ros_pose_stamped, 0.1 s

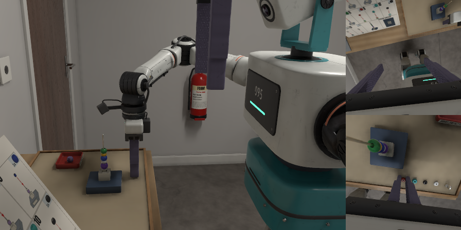R 422 -207 25, 0 0 -100, 7 -100 0, 14. L 277 126 370, 0 0 -100, 0 -100 0, 128. Base. Camera 361 628 453, -5 -95 -29, -100 5 2
right_pose: {position: {x: 0.4217, y: -0.2069, z: 0.0247}, orientation: {x: -0.999, y: -0.035, z: -0.002, w: 0.001}}
right_gripper: {position: 0.0140}
left_pose: {position: {x: 0.2775, y: 0.1263, z: 0.3704}, orientation: {x: 1.000, y: 0.000, z: -0.001, w: 0.001}}
left_gripper: {position: 0.1280}
base: {forward: 0.0000, left: 0.0000, turn_left: 0.000}

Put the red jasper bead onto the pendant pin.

right_pose: {position: {x: 0.4217, y: -0.2069, z: 0.0394}, orientation: {x: -0.999, y: -0.035, z: -0.003, w: 0.001}}
right_gripper: {position: 0.0109}
base: {forward: -0.0002, left: 0.0000, turn_left: 0.000}
